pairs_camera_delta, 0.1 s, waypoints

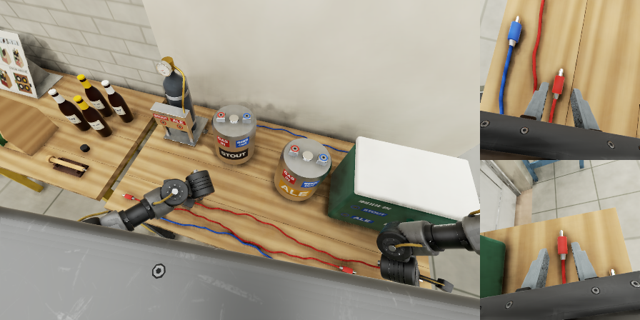R 553 371 703, 66 42 62, -19 89 -41, 36. L -210 137 838, -44 30 85, 32 -83 45, 36. Base. Camera 1600, 0 -51 -86

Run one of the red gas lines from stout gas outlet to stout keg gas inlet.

R: position x=+12 y=+14 z=+18 rotation rx=+0.0 ry=-0.7 rz=-0.2 | L: position x=-10 y=+13 z=+25 rotation rx=+0.4 ry=-1.0 rz=+0.9 | base forward=+0 left=+0 turn_left=+0.0
